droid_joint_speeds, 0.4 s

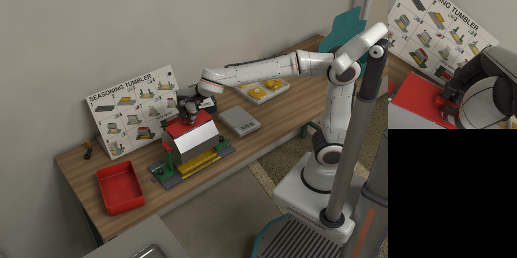R joints -38 -3 105 -56 67 51, 546 247 238, 5 0 -100, 96 -28 5, 7, tips 21 51 176, 35 78 178, 8 81 177, -14 61 79, -31 59 72. Torso joints 445. Base. Camera -299 1076 1218, 53 -53 -66, -75 -66 -7

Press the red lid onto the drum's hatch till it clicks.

[0.00, 0.01, 0.05, 0.00, -0.06, 0.06, 1.00, 0.000, 0.000, 0.000, 0.000, 0.000, 0.000, 0.000, 0.000, 0.000, 0.000, 0.000, 0.000, 0.000, 0.000, 0.000, 0.000, 0.000, 0.000, 0.000]
